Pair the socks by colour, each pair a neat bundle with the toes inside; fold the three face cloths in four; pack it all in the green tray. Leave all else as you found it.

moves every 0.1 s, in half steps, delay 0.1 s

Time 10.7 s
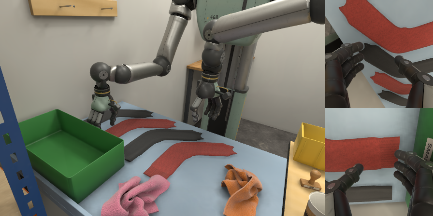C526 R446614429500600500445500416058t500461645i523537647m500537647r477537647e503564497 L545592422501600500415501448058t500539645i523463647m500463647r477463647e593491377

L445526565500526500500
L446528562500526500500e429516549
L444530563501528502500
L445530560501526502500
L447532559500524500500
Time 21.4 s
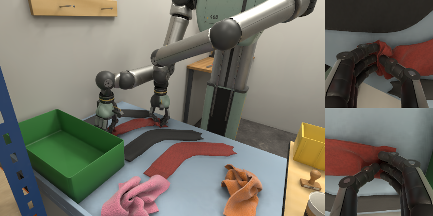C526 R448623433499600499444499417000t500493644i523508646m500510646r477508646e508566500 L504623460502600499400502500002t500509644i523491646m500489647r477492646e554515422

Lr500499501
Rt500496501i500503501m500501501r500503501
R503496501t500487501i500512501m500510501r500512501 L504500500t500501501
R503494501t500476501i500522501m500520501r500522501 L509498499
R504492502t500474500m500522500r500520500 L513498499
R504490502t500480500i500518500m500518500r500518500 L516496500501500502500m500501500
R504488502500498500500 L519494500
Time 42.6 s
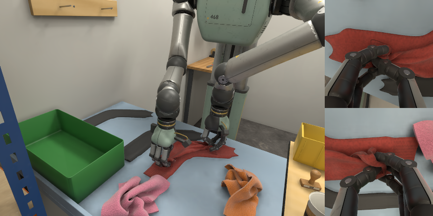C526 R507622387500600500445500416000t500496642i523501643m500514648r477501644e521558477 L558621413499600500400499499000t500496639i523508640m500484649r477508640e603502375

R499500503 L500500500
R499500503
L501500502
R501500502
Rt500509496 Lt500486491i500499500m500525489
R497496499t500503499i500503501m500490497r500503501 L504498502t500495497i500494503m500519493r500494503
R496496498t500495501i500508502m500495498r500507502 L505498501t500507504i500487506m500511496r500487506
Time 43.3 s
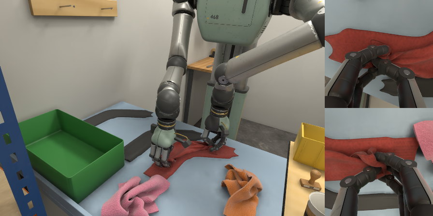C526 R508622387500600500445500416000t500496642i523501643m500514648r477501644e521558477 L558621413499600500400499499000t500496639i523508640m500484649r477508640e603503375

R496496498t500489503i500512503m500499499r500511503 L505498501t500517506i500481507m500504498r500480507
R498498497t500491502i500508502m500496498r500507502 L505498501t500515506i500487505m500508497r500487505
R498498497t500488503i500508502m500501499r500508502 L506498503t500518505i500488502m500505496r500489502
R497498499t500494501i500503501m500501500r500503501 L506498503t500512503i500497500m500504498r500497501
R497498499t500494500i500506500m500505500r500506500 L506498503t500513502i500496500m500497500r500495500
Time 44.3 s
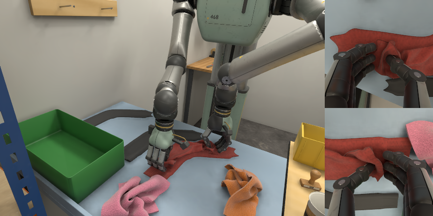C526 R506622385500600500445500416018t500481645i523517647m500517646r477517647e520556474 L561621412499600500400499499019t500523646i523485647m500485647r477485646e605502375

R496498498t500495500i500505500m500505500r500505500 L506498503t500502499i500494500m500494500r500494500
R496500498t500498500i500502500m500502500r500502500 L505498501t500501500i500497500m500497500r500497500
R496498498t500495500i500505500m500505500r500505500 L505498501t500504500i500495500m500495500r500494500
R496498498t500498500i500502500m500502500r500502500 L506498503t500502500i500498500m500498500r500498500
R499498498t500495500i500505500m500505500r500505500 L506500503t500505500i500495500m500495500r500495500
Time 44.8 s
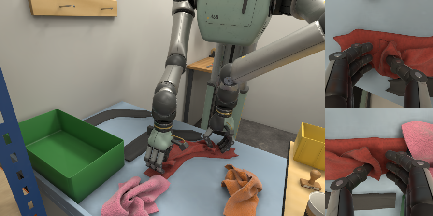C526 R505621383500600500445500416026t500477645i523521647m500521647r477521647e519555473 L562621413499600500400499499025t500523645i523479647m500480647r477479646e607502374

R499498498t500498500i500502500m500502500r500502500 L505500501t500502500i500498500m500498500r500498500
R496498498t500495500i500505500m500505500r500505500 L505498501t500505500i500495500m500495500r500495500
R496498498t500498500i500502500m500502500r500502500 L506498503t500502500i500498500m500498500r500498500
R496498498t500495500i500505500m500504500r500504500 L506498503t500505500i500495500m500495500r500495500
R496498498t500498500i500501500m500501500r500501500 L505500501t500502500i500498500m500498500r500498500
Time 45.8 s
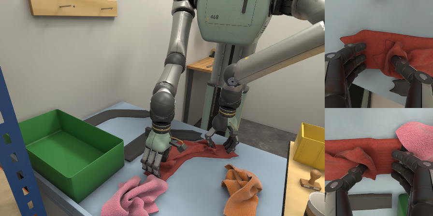C526 R503622381500600500445500416050t500466645i523533647m500533647r477533647e518554470 L565621412499600500400499499049t500534645i523467647m500467647r477467647e609502374

hold
hold
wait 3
Re485490490
hold
R498498501e480486486
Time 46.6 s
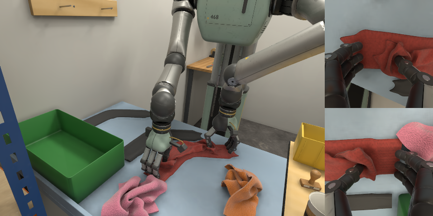C526 R504622381500600500445500416059t500461645i523538647m500538647r477538647e517553470 L565621413499600500400499499059t500539645i523462647m500462647r477462647e609502374

Re479484484
Re478482483
R499498505t500503500i500497500m500497500r500497500 L499496503t500497500i500503500m500503500r500503500
R501494506t500507500i500494500m500494500r500494500 L498494504t500494500i500506500m500506500r500506500
R504492507t500510500i500490500m500490500r500490500 L495492503t500490500i500510500m500510500r500510500
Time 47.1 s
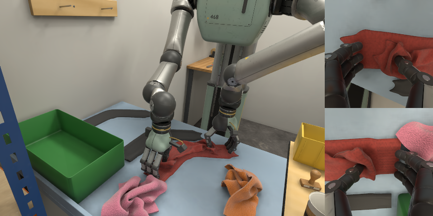C526 R503621381499600500445499416059t500461645i523538647m500538647r477538647e513551468 L565621413499600500400499499059t500539645i523462647m500462647r477462647e609502374

R506488506498500501500t500512500i500489500m500489500r500488500 L493490504499500498500t500488500i500512500m500511500r500511500
R505488509t500512500i500488500m500488500r500488500 L491488505t500488500i500512500m500512500r500512500
R506488510m500492500r500492500 L490486503t500488500i500512500m500512500r500512500
R506488510498500501500t500505498i500497499m500497499r500497499 L490488503t500493498i500504499m500504499r500504499
R506488510t500502500i500499500m500499500r500499500 L490490503t500499500i500501500m500501500r500501500
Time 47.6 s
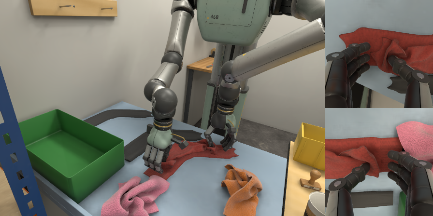C526 R504619382499600499445499416033t500474645i523525647m500525647r477524647e515553470 L564619413500600500400500499034t500527645i523476647m500475647r477475647e607501374

R507490512t500504500i500497500m500497500r500496500 L491492501t500498500i500502500m500502500r500502500
R509490511t500503500i500499500m500499500r500498500 L490492499t500494498i500504499m500503499r500503499
R509492511t500509497i500495499m500495499r500495499 L492494498t500483494i500509497m500509497r500509497
R507494512t500502500i500498500m500498500r500498500 L492496498t500499500i500502500m500502500r500501500
R507492512t500502500i500499500m500499500r500499500 L491496496t500498500i500501500m500501500r500501500
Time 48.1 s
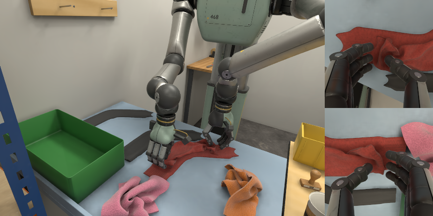C526 R506617385498600498445498416023t500480644i523521646m500521646r477520646e517555473 L561617413500600500400500499018t500518643i523483646m500482646r477482645e605500374

R507492512t500506498i500497499m500497499r500496499 L491496496t500507503i500497502m500498502r500498502
R509494511t500498501i500499500m500499500r500499500 L491496496t500504502i500498501
R509496511t500498501 L491496496m500499501
R508494509i500500501m500500501r500501501 L492496495
R505496509 L495496499
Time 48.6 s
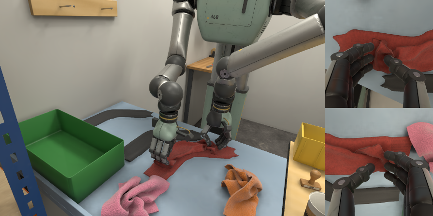C526 R508616387498600498445498416018t500483644i523518646m500518646r477517646e519557475 L559616411500600500400500499019t500519645i523482647m500482647r477482647e604499374

R504498507r500501500 L496498500
L498500501
R501504502 L501504502
R499512503 L501510502
R499518503 L500516500
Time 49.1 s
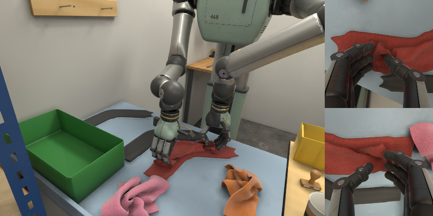C526 R509616388499600498445498416020t500481645i523518647m500518647r477518646e520557476 L558616410500600500400500499019t500519645i523482647m500482647r477482647e604499374

R499520503e484494496 L498518501
R499520503e484494496 L500518504
R499516503e486496496 L502514503
R499510503 L501508502
R501504502 Lt500501500
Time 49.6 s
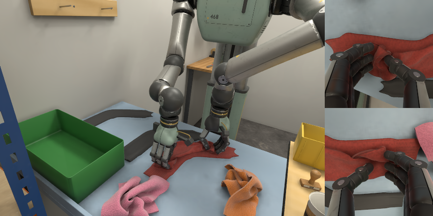C526 R509621388498600498445498416020t500481645i523518647m500518647r477518646e517557476 L558621410500600500400500499019t500519645i523482647m500482647r477482647e603502375

hold
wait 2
R499500503 L501500502
L501502502
R499502503
L499502503
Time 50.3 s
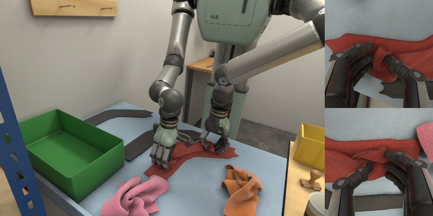C526 R509622388498600498445498416020t500481645i523518647m500518647r477518646e517557476 L558622410500600500400500499020t500520645i523482647m500482647r477482647e603503375

R501502502
L501502502
R499502503
Rt500499500 L501502502
hold
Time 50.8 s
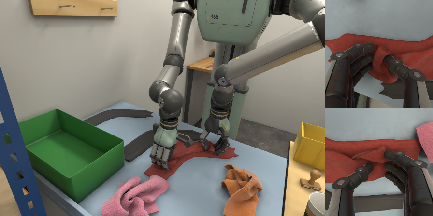C526 R509622388498600498445497416020t500480645i523518647m500518646r477518646e517557476 L558622410500600500400500499019t500519645i523482647m500482647r477482647e603503375

R500504504
Rr500500501 L501504502t500501501
hold
R500502504500500500500m500501500 L501502502
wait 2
R499502503t500497500i500502500m500503501r500503500 Lt500504501i500498500m500497500r500497500
R498502501 L504502502
R497502499t500496500i500503500m500504501r500504500 L505502501t500505501i500498500m500496500r500496500
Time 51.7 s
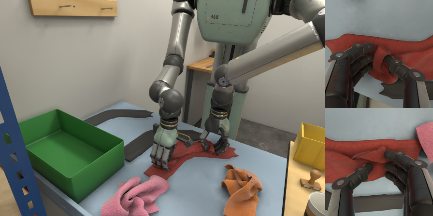C526 R509622388498600498445497416021t500480645i523519647m500518646r477518647e517557476 L558622410500600500400500499020t500520645i523482647m500482647r477482646e603503375

R496502498t500495500i500503500m500506501r500506500 L505502501t500507500i500496500m500495500r500495500
Rt500495500m500507501 L505502501i500498500m500497500
R499502498t500493500i500504500m500510501r500508500 L505502501t500509500i500495500m500496500r500493500
R498502497i500503500 L506502503t500507500i500497500m500499500
R496502498t500492501i500505500m500510501r500509501 L506502503t500509500i500495500m500496500r500492500
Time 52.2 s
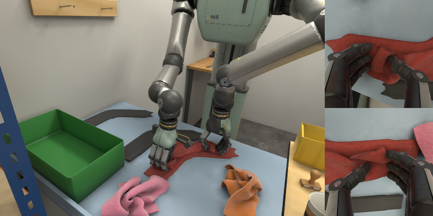C526 R508623387498600498445497416031t500474644i523523647m500524647r477524646e516556475 L559622410500600500400500499031t500525645i523478647m500477647r477477646e604503375

R497500499 L505502501m500497500r500493501
R497500499t500492501i500505500m500508500r500508501 L505502501t500509500i500495500m500495500r500491501
R497502499t500492500i500504500m500502499r500506500 L506502503t500508501i500496500m500496500
R497502499t500491500i500504500r500502500 L506502503t500509501i500495500m500494500r500491501
R497502499t500491500i500504500 L505502501t500508501i500496500m500493500r500491501
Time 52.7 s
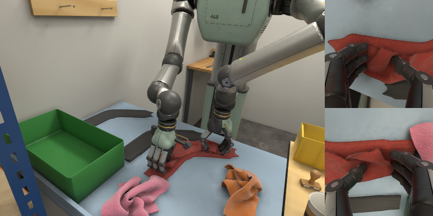C526 R508623386498600498445498416047t500469645i523528647m500533647r477533647e515555473 L560622410500600500400500499042t500533644i523472647m500473646r477470646e605503375

R499502498t500491500i500504500m500501500 L505502501t500508500i500496500m500492500r500490501
R500502500t500491500i500505500m500503500r500502500 L507502500t500508500i500496500m500492500r500490500
R498502501t500492500 L508502502t500507500i500496500m500493500r500490500
R497502499t500492500i500504500m500504500r500504500 L508502502t500508500i500495500m500493500r500489500
R497502499i500504500 Lm500498500
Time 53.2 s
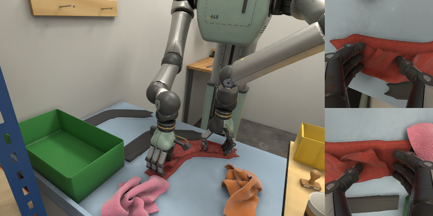C526 R507623385499600498445498416057t500460644i523534647m500534646r477534647e515554472 L562622410500600500400500499061t500541645i523466647m500462646r477463646e607503375

R499502498t500493501i500504500m500504501r500504500 L505502501t500507500i500495500m500499500r500490500
R499502498t500494501i500504500m500504500r500504500 L506502503
R497502499t500494501i500504500m500504500r500504500 L508502502t500506500i500495500m500498500r500490500
R498502501t500494501i500504500m500504500r500504500 L508502502
R500502500t500494500i500504500m500504500r500504500 Lt500506500i500495500m500496500r500490501
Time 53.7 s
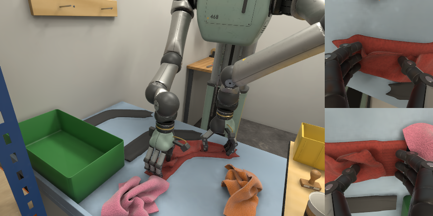C526 R506623383499600498445498416068t500454645i523539647m500539647r477539647e514553471 L563622410500600500400500499069t500546645i523461647m500459646r477457646e608503374

R500502500t500494500i500504500m500504500r500504500 L506502503
R497502499t500494500i500505500m500505500r500505500 L508502502t500506500i500495500m500496500r500488500
R497502499t500494500 L508502502r500489500
R500502500 L507502500r500489500
Rt500497500 L505502501
